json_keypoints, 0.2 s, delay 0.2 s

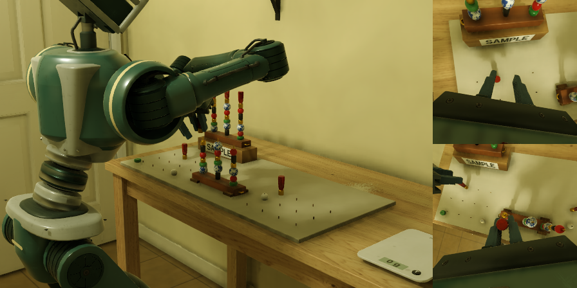R 404 61 186, 45 21 -87, 43 -90 1, 15. L 510 276 105, 47 -18 -87, -36 -93 0, 36. Base. Camera -619 -1265 590, 61 75 -26, 77 -63 -1
{"right": {"points": [349.7, 36.0, 290.0, 396.6, 76.5, 185.7, 411.7, 44.8, 186.1]}, "left": {"points": [453.9, 297.7, 209.2, 500.2, 250.4, 105.3, 520.1, 302.5, 105.4]}, "base": [0.0, 0.0, 0.000]}

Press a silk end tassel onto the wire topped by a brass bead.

{"right": {"points": [349.9, 38.4, 278.3, 400.1, 72.4, 174.3, 408.7, 54.3, 174.5]}, "left": {"points": [457.4, 312.1, 195.2, 503.8, 265.1, 91.3, 523.6, 317.1, 91.5]}, "base": [0.0, 0.1, 0.000]}
